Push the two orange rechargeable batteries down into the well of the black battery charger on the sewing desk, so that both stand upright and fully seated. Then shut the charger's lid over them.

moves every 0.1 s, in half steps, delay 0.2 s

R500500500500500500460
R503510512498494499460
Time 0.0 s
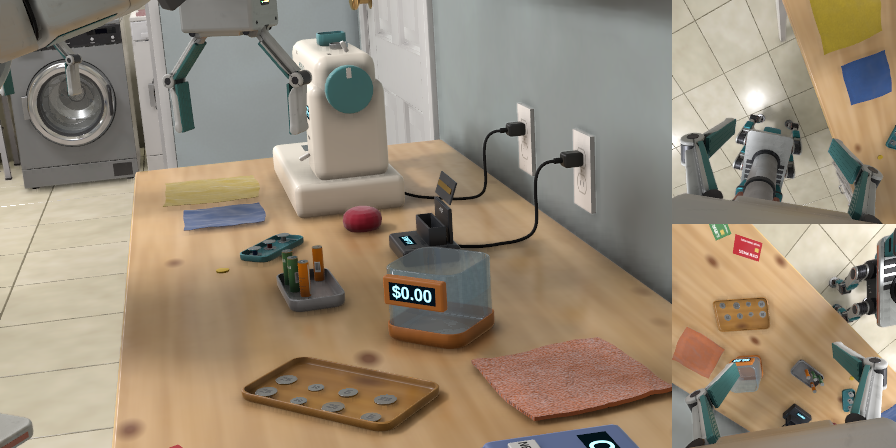C515 R467558573500600500411500546144e453504656 L365566749500600500589500453144e283508769

R507526534498484499460
R512546560495468496460
R518564585494452495460
R520576601492440494460
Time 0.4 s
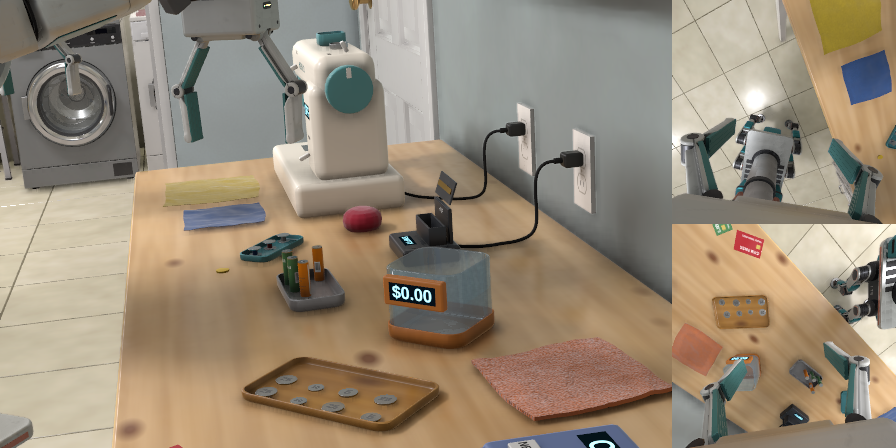C515 R468561576500600499409501542111e452505657 L365566749500600500589500454144e283508769

R522584611489430495460
R521586613486426496460
R521586613486424496473
R521586613486424498500
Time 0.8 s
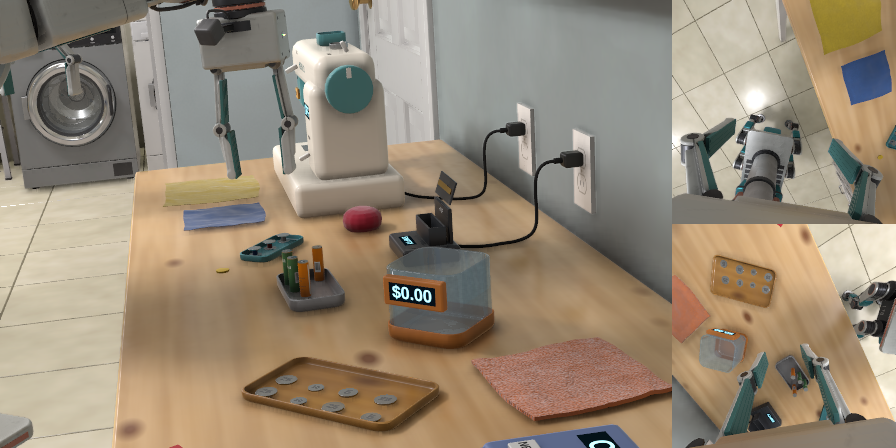C515 R472572591504600495401505511053e446513673 L365566749500600500589500453144e283508769

R521586613486424498500
R522588611485426500500
R521592608485428500500
R518590594485436500500
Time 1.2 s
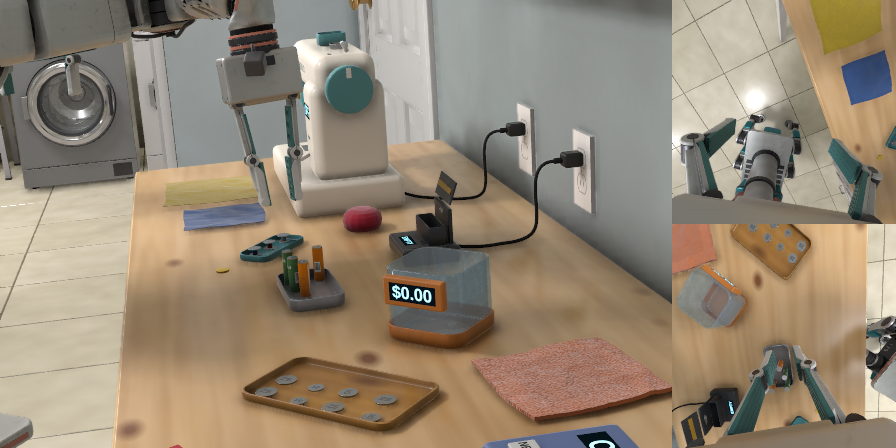C515 R475584607508599490403506475030e433525689 L365566749500600500589500454144e283508769

R514584575487446500500
R510568551491462500500
R506548531496476500500
R503528517498486499500
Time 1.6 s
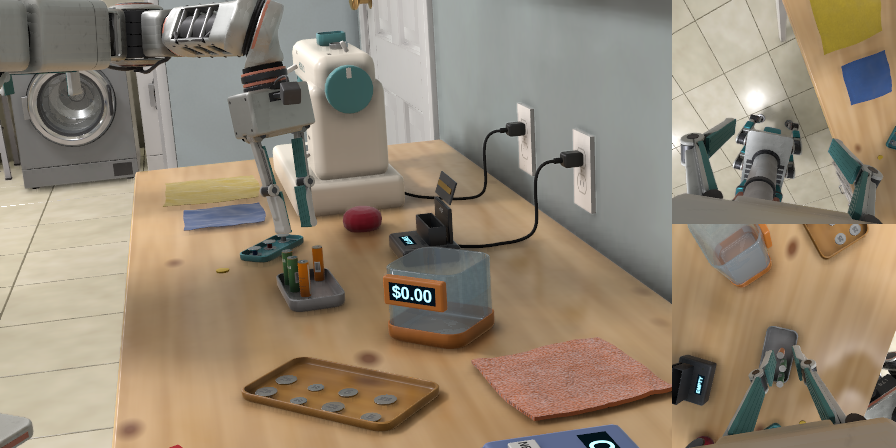C515 R479599623513598485421501439030e419538699 L365566749500600500589500453144e283508769

hold
hold
hold
hold
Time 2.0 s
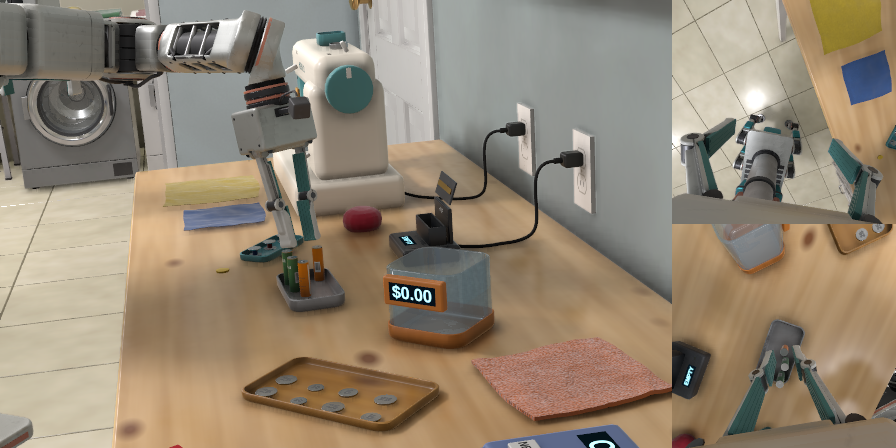C515 R479604626514598484426500433030e415544700 L365566749500600500589500454144e283508769

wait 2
R500518500
R499538502
R501552503
R501552503
R500542500
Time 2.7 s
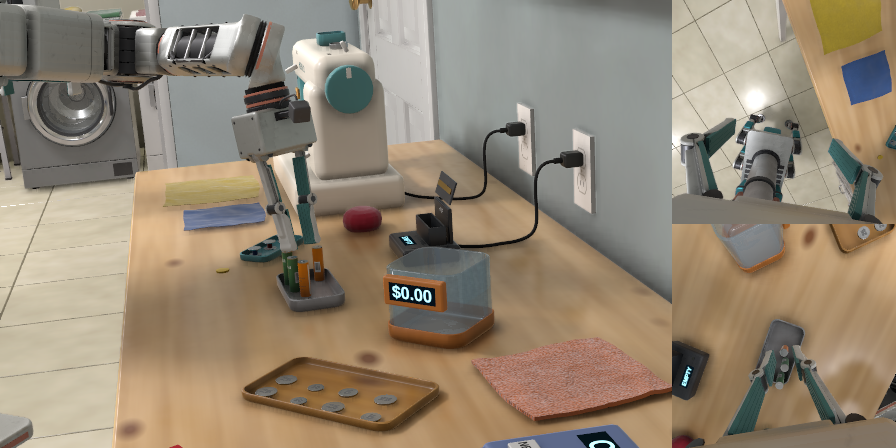C515 R479606626514598484426500433030e415546700 L365566749500600500589500454144e283508769

R500530500
R500518500
hold
hold
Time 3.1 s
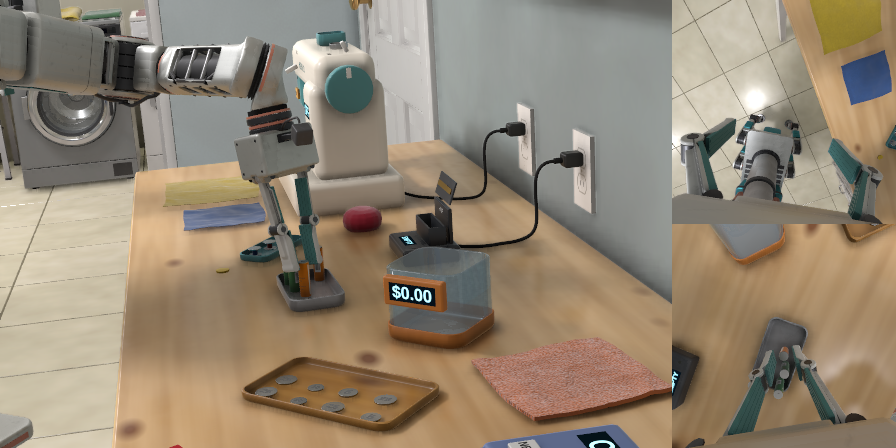C515 R479613626514598484426500433030e413552699 L365566749500600500589500454144e283508769

hold
R500500500500500500476
hold
hold
hold
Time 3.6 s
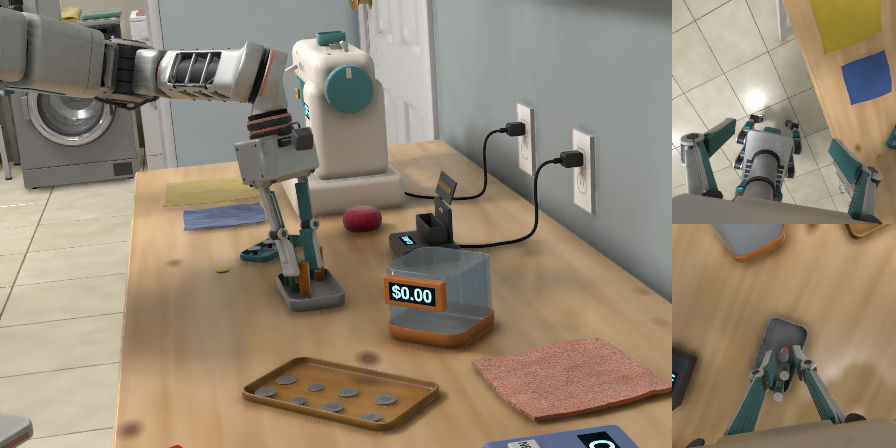C515 R479615627514598484426500433030e413553699 L365566749500600500589500454144e283508769

hold
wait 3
R500474500
R500444500
R503408503
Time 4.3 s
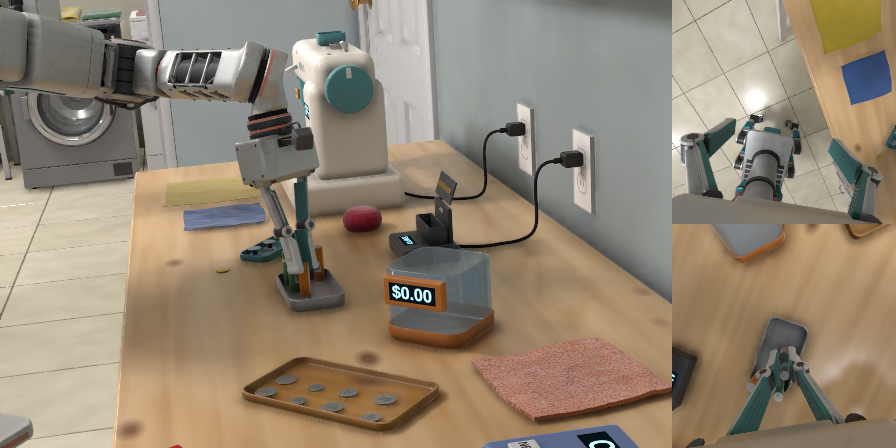C515 R479615627514598484426500433013e413553699 L365566749500600500589500453144e283508769

R509390509500498500500
R529404529501486503500
R549432551501474503500
R565464569501462503500
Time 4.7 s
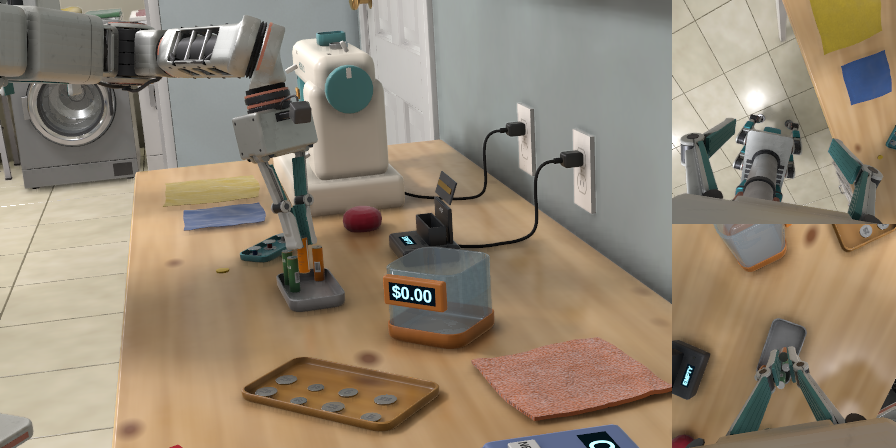C515 R480606627515598485426500433013e415544700 L365566749500600500589500454144e283508769

R572484577501454503500e510468498
R573494580502452501500e511476496
R573500580502450501500e517478492
R572502577502450501500
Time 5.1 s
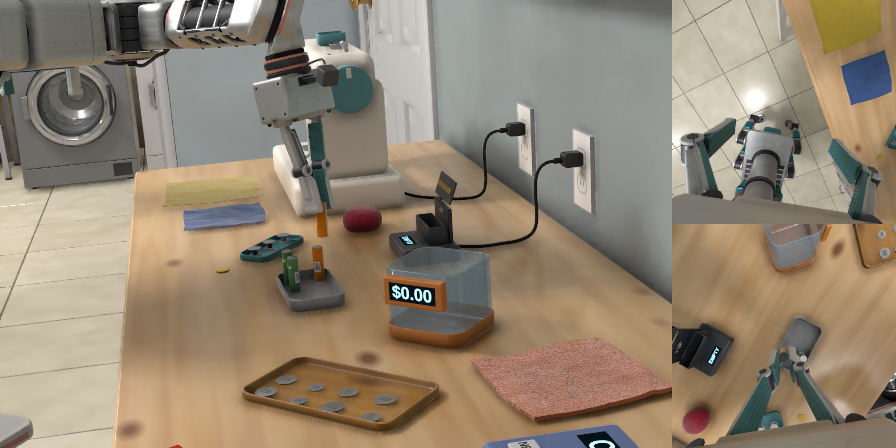C515 R489595636515598487439499421013e416536701 L365566749500600500589500453144e283508769

R571502576503450499500
R571502576503450499500
R569502576502450496500
R571502576502452496500
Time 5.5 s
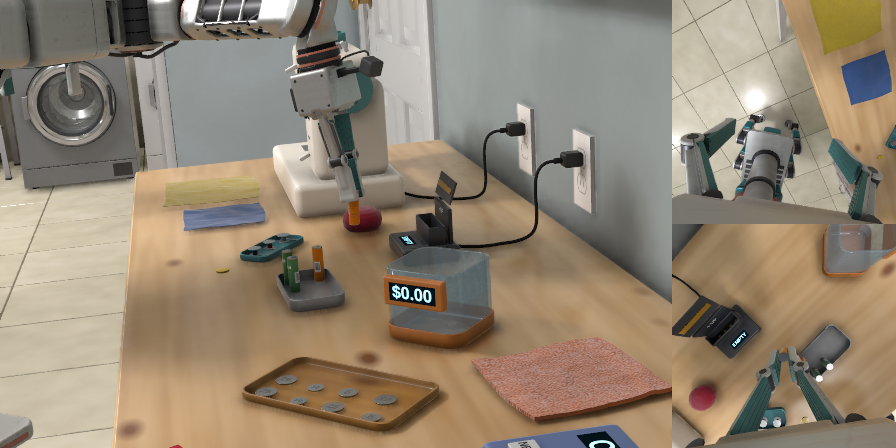C515 R500595648516598492462499407013e419532699 L365566749500600500589500454144e283508769

R574502578502452496500
R577500582502452496500
R579502582500452496500
R571508576500460496500
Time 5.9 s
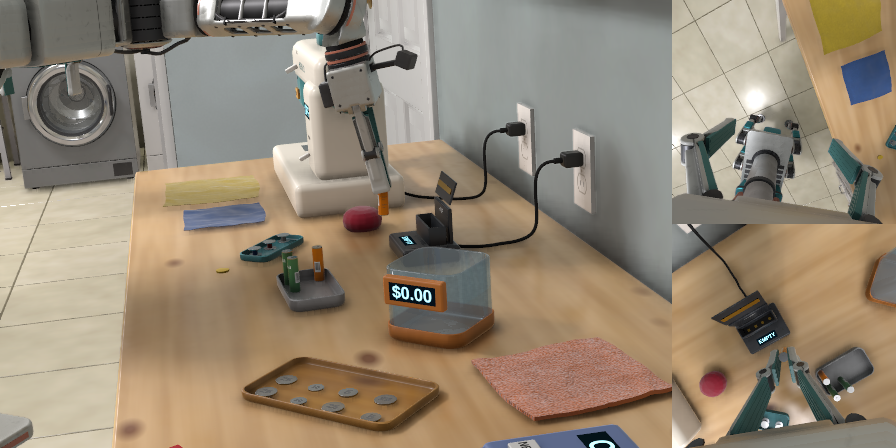C515 R512596660518598498488500401013e423531697 L365566749500600500589500454144e283508769

R560516565500470496500
R543518546
R527516528
R514510513
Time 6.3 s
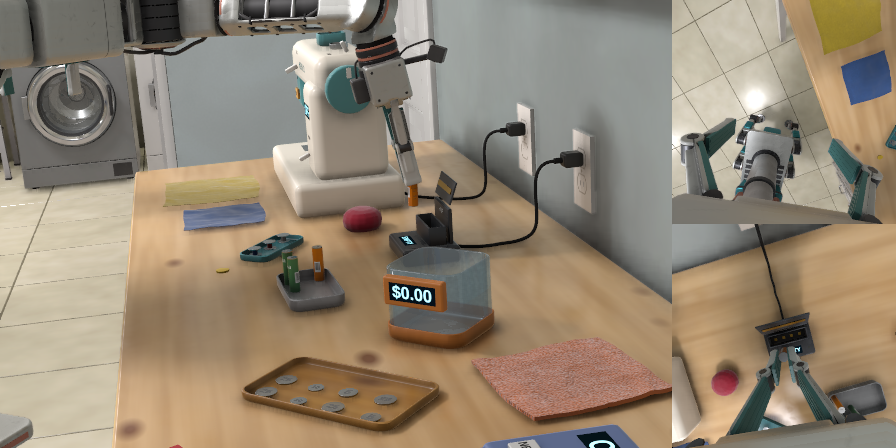C515 R522596670519598501509499400013e429532692 L365566749500600500589500453144e283508769

hold
hold
hold
hold
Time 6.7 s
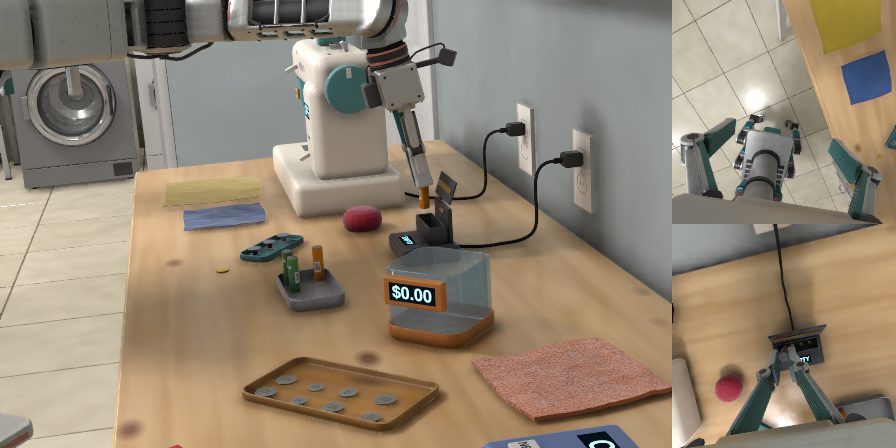C515 R527599675521598503514500401013e431534691 L365566749500600500589500454144e283508769

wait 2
R502510501
R501522503
R501532503
R502536501
R500538500
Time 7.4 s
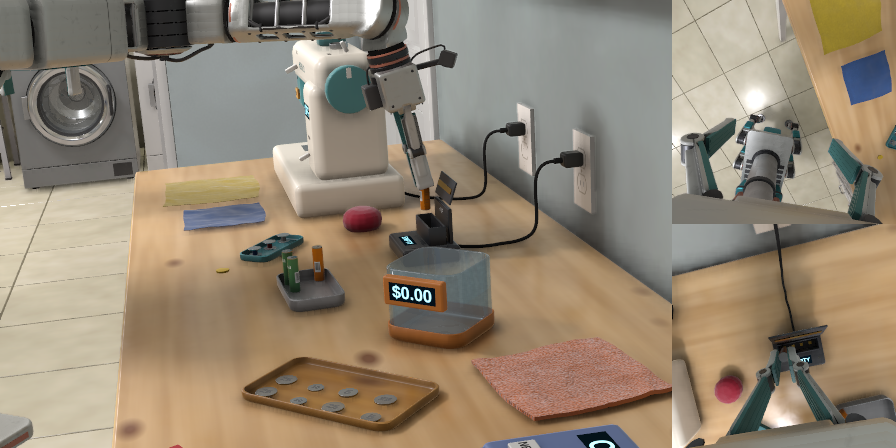C515 R527600675521598503514500401013e431534691 L365566749500600500589500454144e283508769

R500538500
R500534500
R500526500
R500516500
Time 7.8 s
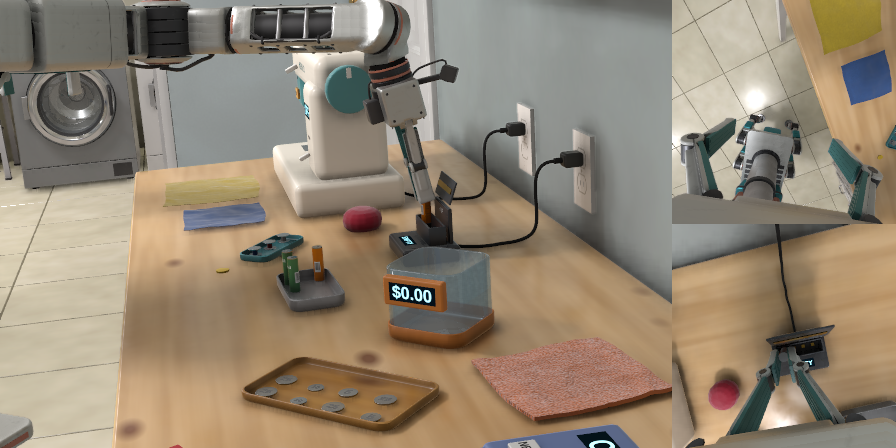C515 R527605675521598503514500401013e431538690 L365566749500600500589500453144e283508769

hold
hold
hold
R500506500500500500517
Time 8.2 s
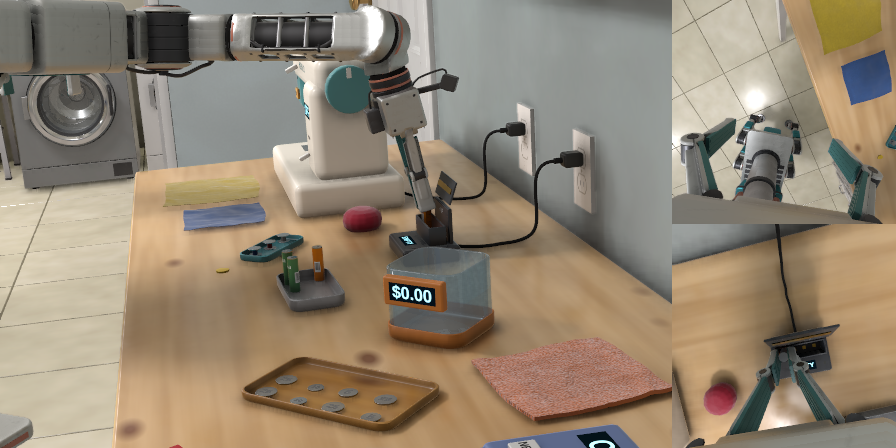C515 R527608675521598503514500401013e431540690 L365566749500600500589500454144e283508769

hold
hold
hold
R500494500
R500470500
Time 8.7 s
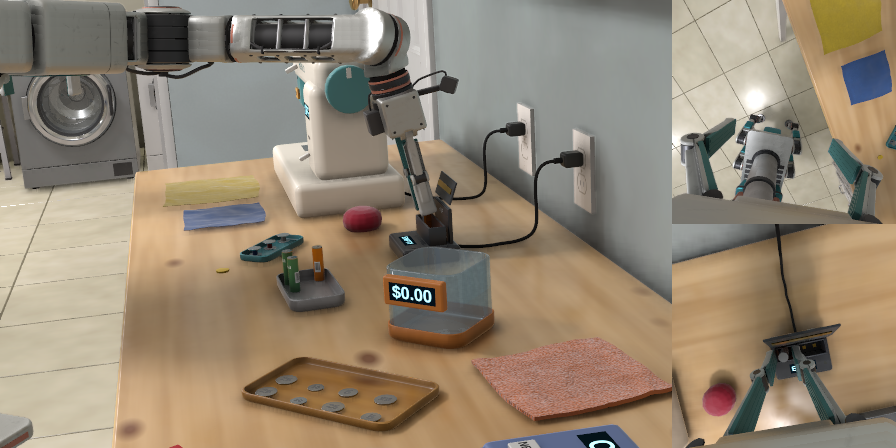C515 R527609675521598503514500401030e431540690 L365566749500600500589500454144e283508769

R494446495
R468442474
R433456449
R405478428e445464543
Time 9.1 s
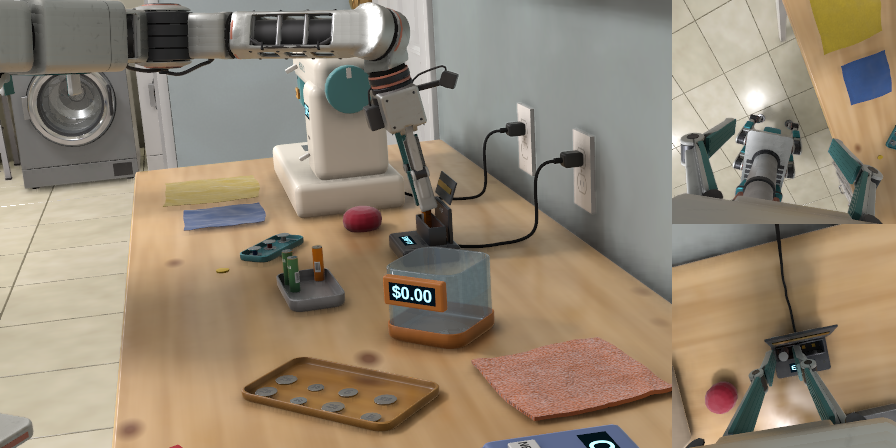C515 R527606675521598503514500401030e430538690 L365566749500600500589500454144e283508769

R389496416
R383506409
R380512407
R380512407
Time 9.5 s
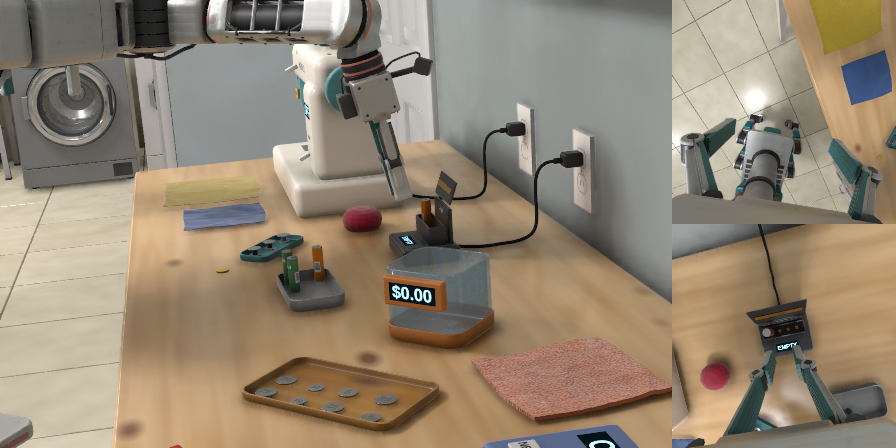C515 R515600666522597503514500401030e423533697 L365566749500600500589500454144e283508769

R381514408
R394518419
R412524433
R440524453
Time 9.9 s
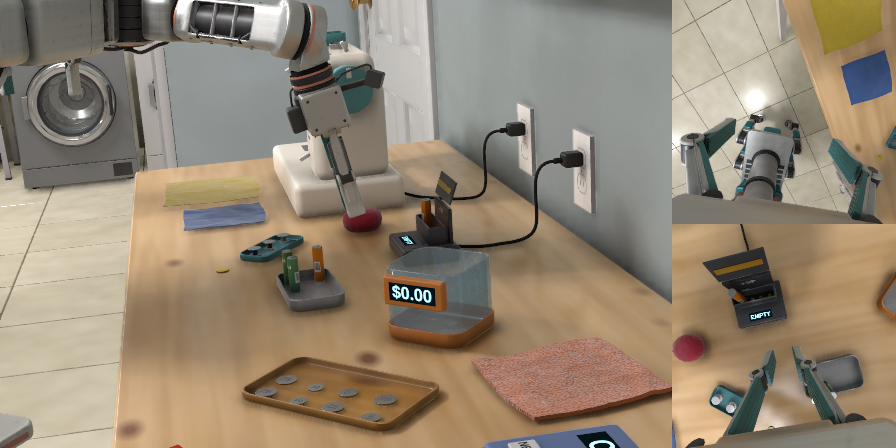C515 R496602652522597503514500401030e416530701 L365566749500600500589500454144e283508769

R462520472
hold
R492506494
hold
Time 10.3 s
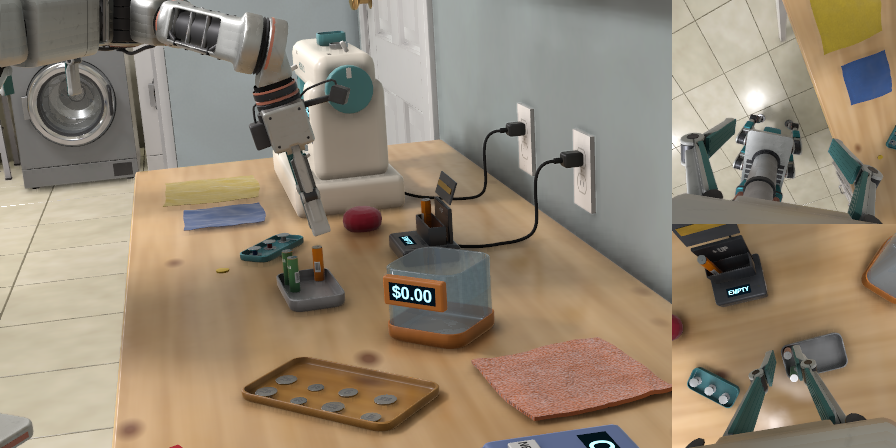C515 R486605644522598503514500401030e413530702 L365566749500600500589500454144e283508769

hold
hold
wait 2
R501516498
R501532498
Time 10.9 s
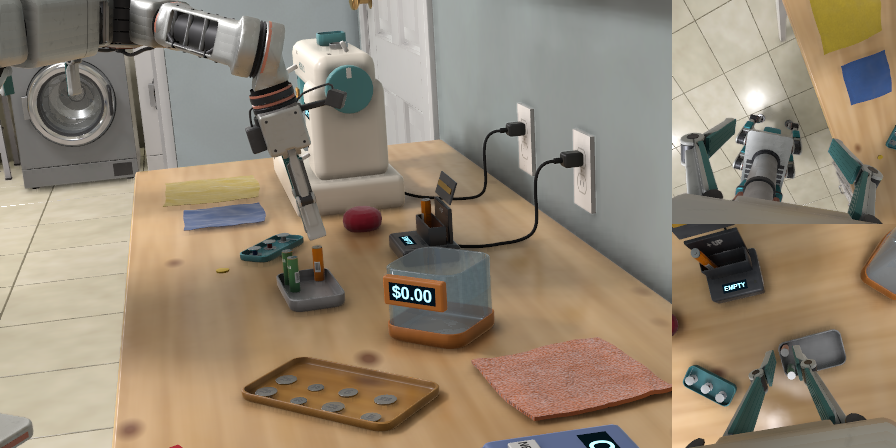C515 R484606643521598503514500401030e413531702 L365566749500600500589500453144e283508769

R499544497
R498544499
R498536499
R500524500
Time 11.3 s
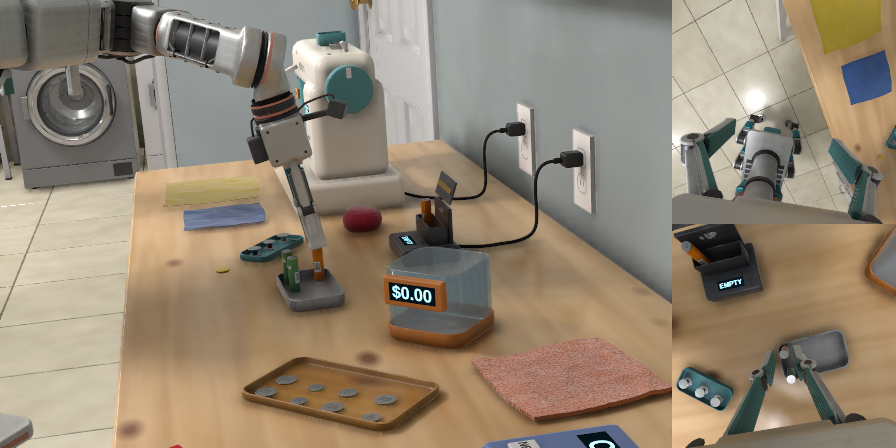C515 R484611643521598503514500401030e414534702 L365566749500600500589500454144e283508769

R500514500
R500508500
hold
hold
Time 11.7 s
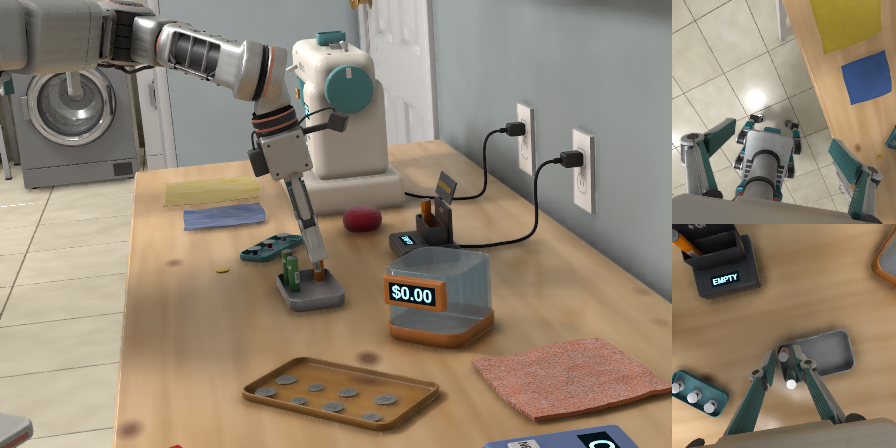C515 R484615643521598503514500401030e413538702 L365566749500600500589500454144e283508769

R500500500500500500476
hold
hold
hold
hold
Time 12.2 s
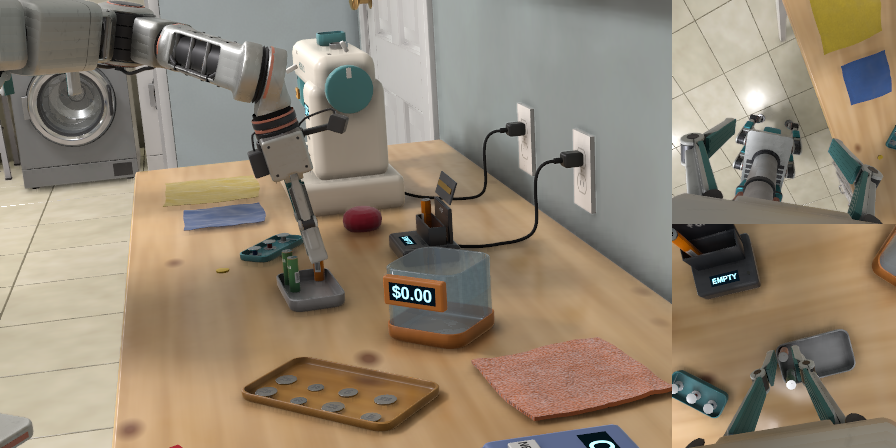C515 R484615643521598503514500401017e413538702 L365566749500600500589500454144e283508769

hold
R500476500e504472500
R500448500
R502414501
R509394504
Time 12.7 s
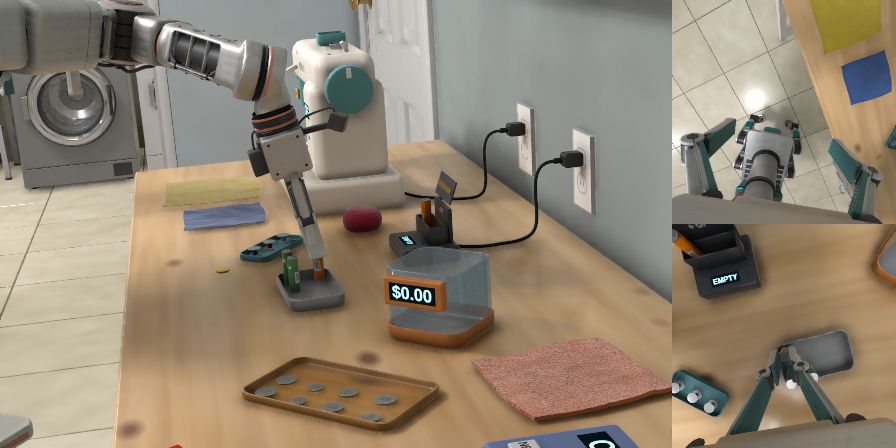C515 R484613643521598503514500401014e413537702 L365566749500600500589500454144e283508769

R538404517
R572428531
R600460541
R617484547
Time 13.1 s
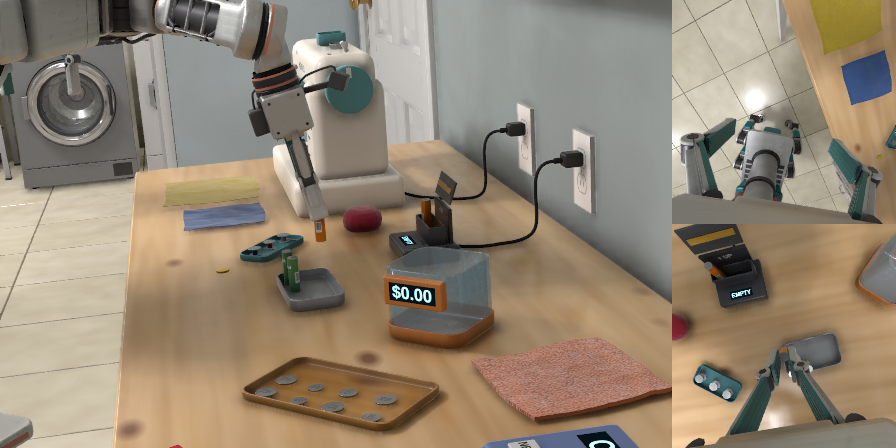C515 R486600644521598503514500401014e414526702 L365566749500600500589500454144e283508769

R623496552
R625502553
R625504553
R622506551
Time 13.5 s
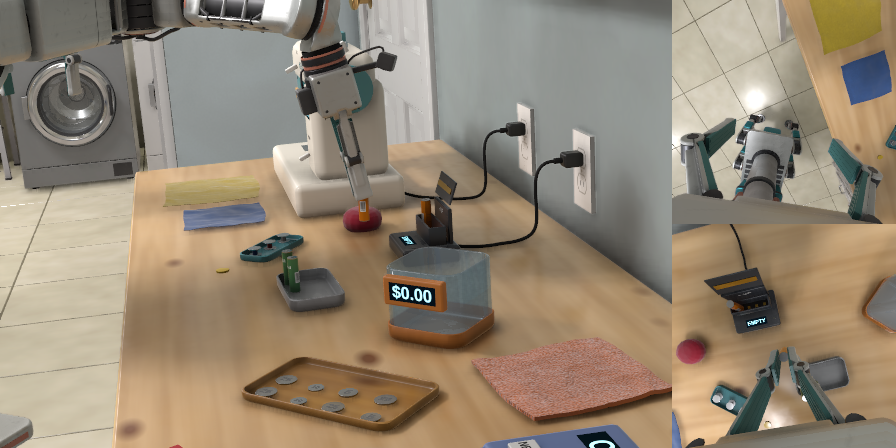C515 R505595651520598502514499401014e421526698 L365566749500600500589500453144e283508769

R604514546
R583520536
R555520525
R533518515
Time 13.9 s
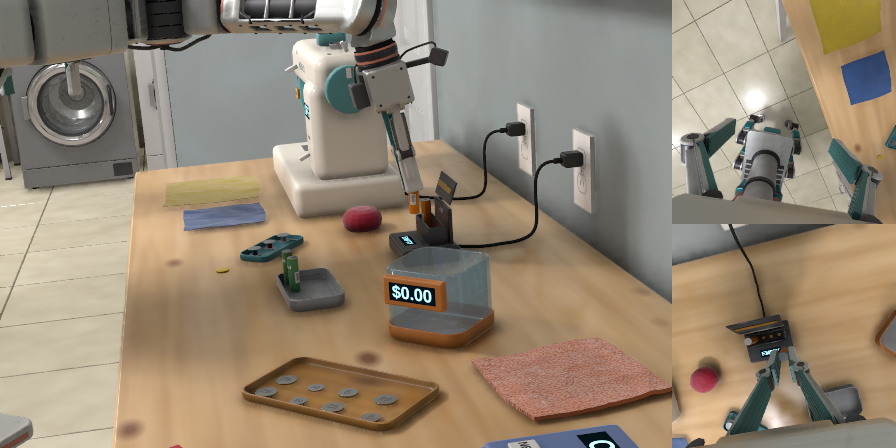C515 R521596658520598502514499401014e431530690 L365566749500600500589500454144e283508769

R516512507
hold
hold
hold
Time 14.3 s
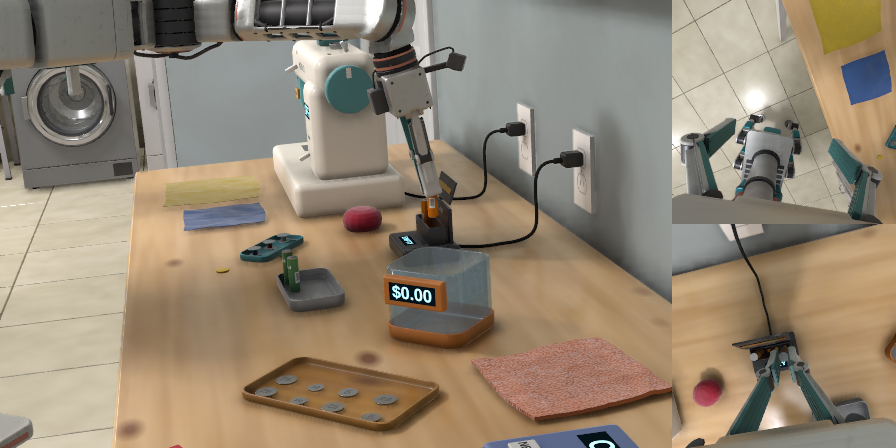C515 R528599661521598502514500401014e435533687 L365566749500600500589500454144e283508769

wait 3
R502510501
R502520501
R502532501
R502536501
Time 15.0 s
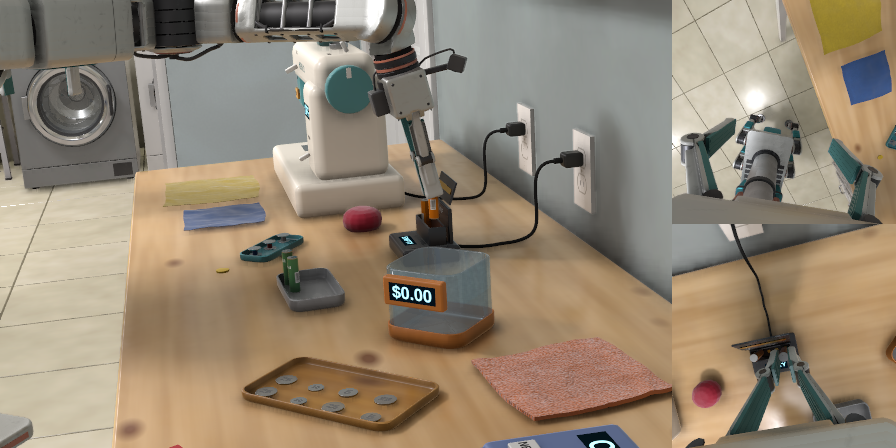C515 R529600661521598503514500401014e435533686 L365566749500600500589500454144e283508769

R500538500
R500536500
R500530500
R500524500
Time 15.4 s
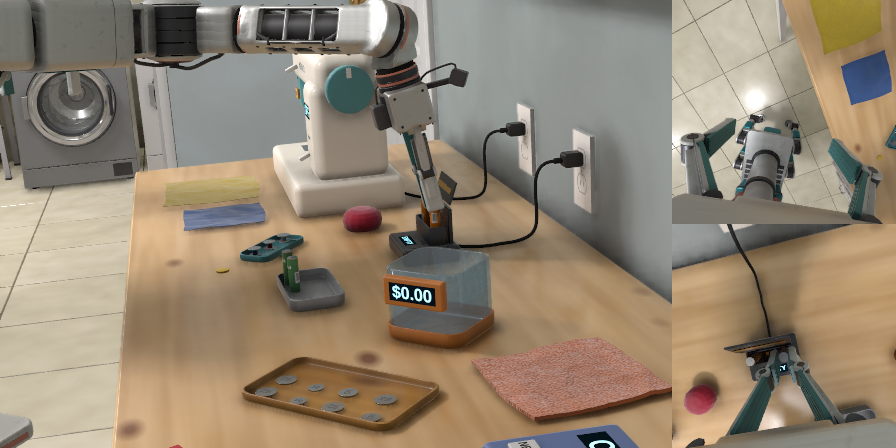C515 R529605661521598503514500401014e436537686 L365566749500600500589500453144e283508769

R500516500
hold
hold
hold
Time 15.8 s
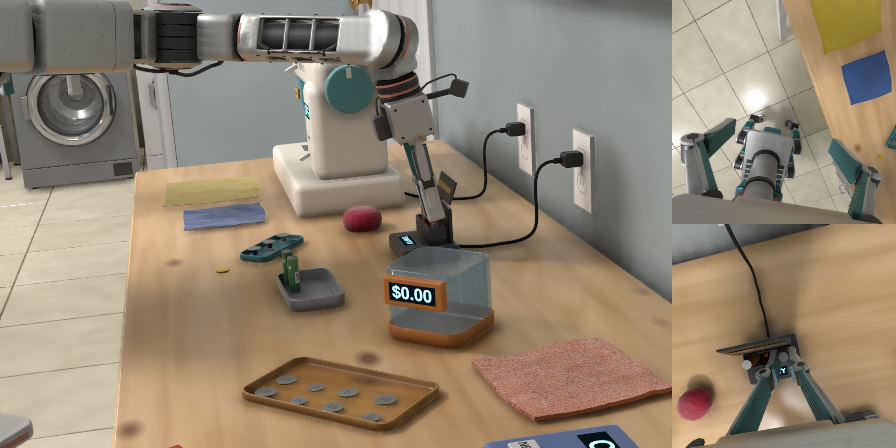C515 R529609661521598503514500401014e435539686 L365566749500600500589500454144e283508769

R500506500501500503517
hold
hold
hold
R499494502
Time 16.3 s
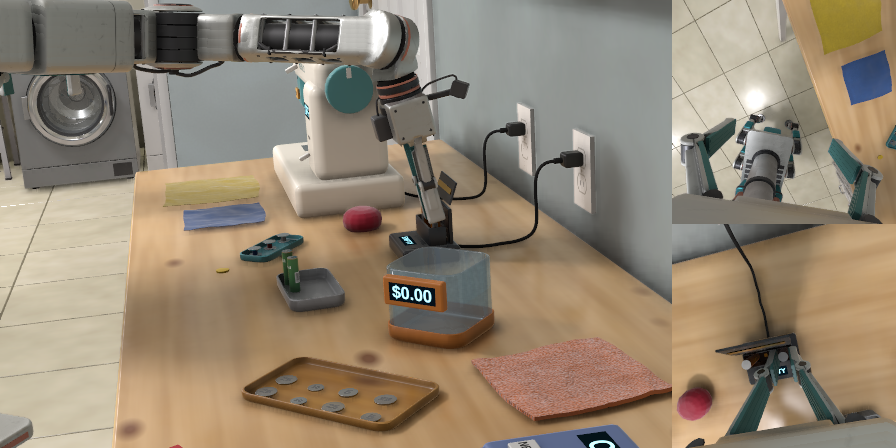C515 R529609661520598503514500401027e436539685 L365566749500600500589500454144e283508769

R498470504501500498500
R499442506501500494500
R500414515502500481500
R502404525504500471500
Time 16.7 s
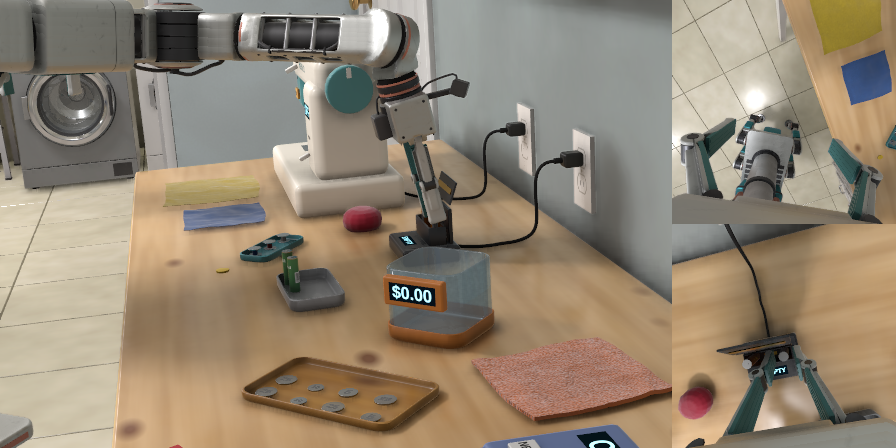C515 R529607661521598503514500401031e436539685 L365566749500600500589500454144e283508769

R527418537504500467500e458472538
R553448542504500471500e488492512
R568484540503500479500
R563512531502500486500
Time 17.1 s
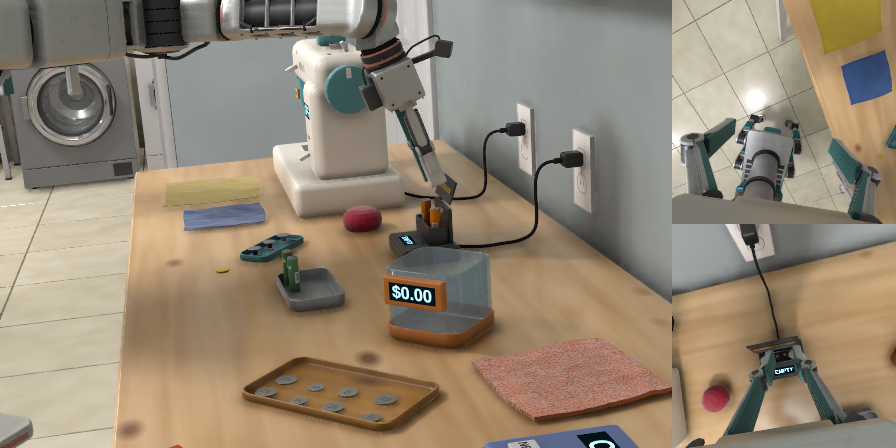C515 R531594665534594505514500401031e430533691 L365566749500600500589500453144e283508769

R541524521
R522522510
R507516503
hold
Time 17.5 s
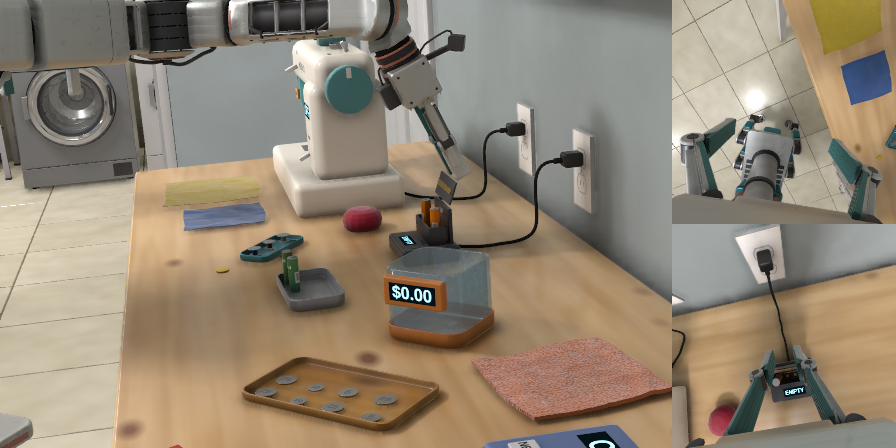C515 R540595670541591506514500401031e432536690 L365566749500600500589500454144e283508769

hold
R500502500
hold
hold
R484498497
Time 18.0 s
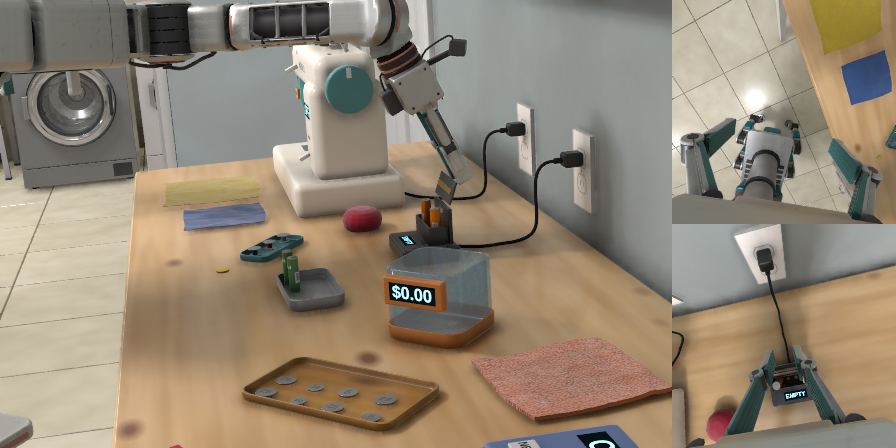C515 R540596670542591506514500401031e432537689 L365566749500600500589500454144e283508769

R467496496
R452496494
R449502492
R451514493
